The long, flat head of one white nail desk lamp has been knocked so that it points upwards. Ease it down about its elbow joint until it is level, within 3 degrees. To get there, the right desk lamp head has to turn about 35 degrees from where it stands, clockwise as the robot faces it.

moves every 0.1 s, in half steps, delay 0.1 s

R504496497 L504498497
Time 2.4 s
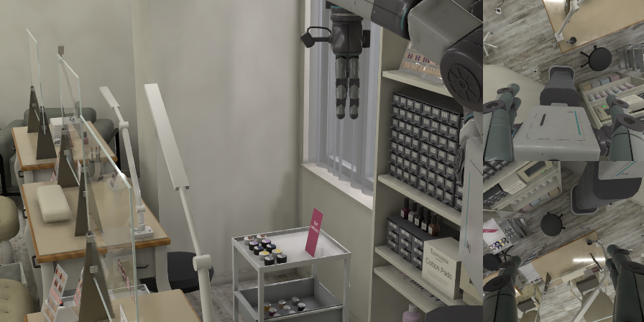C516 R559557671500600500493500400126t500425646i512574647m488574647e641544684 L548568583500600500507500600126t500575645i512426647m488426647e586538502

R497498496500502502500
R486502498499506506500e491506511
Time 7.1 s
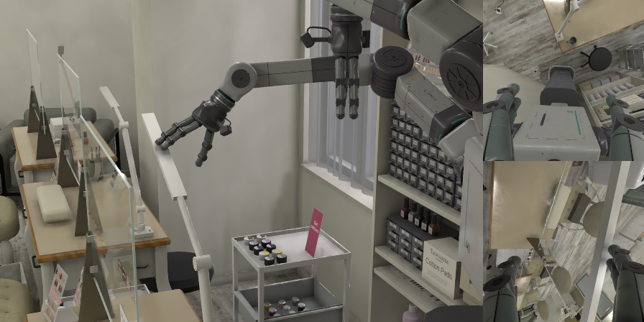C516 R462619686437577492446449434126t500425646i512575646m488575646e593574700 L548568583500600500507500600126t500575645i512426647m488426647e586538502

R496556515483500494500i500497501
R498560514483500494500m500498501
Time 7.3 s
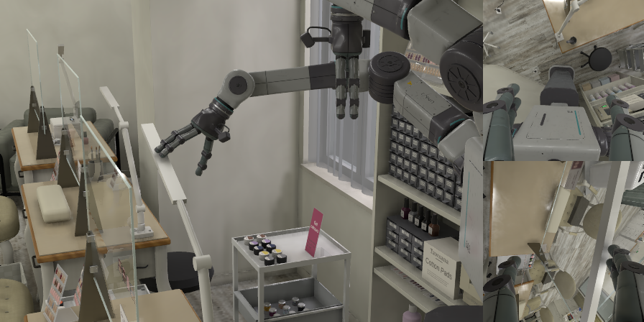C516 R462626688439578486444445438126t500425646i512575647m488575647e592577702 L548568583500600500507500600126t500575645i512426647m488426647e586538501

R498558512483500494500
R499558510483500492500
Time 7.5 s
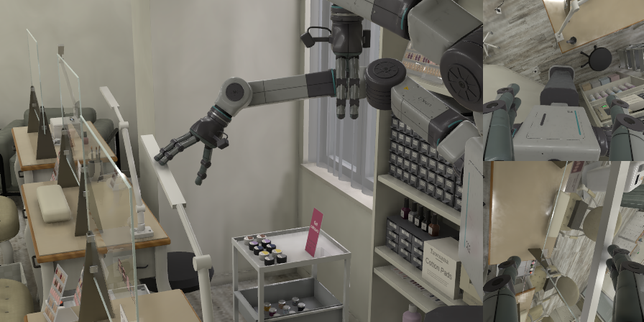C516 R461633689441578481443442442126t500425646i512574647m488574647e591582703 L548568583500600500507500600126t500575645i512426647m488426647e586538501

R499558506485500492500m500498500
R501558504483500494500
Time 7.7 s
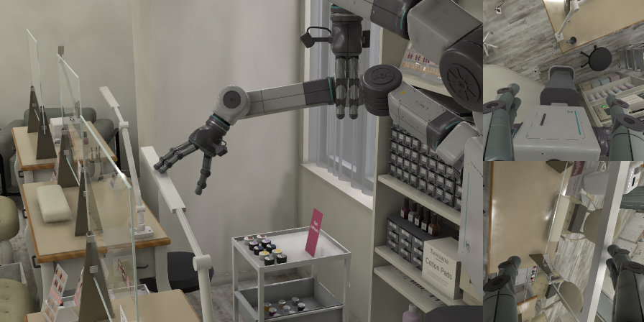C516 R461638690442578477442441444126t500425646i512574647m488574647e589586704 L548568583500600500507500600126t500575645i512426647m488426647e586538501

R500558502483500494500m500498500e482532499
R502552502485500494500e479520493
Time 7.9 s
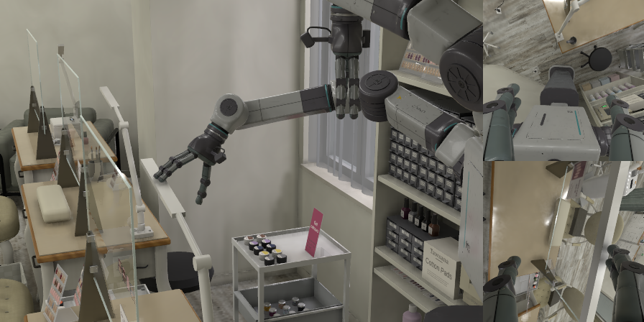C516 R460646691445578471440439449126t500425646i512574647m488574647e587590704 L548568583500600500507500600126t500575645i512426647m488426647e586538501

R502546500487500496500e479514491
R504534497490500497500e483514494
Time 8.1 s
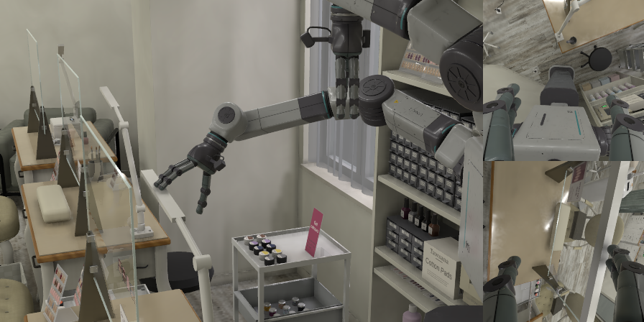C516 R460651692447578467438437453126t500425646i512574647m488574646e586592704 L548568583500600500507500600126t500575645i512426647m488426647e587538501

R504522497494500499500e489510495
R504512497496500499500
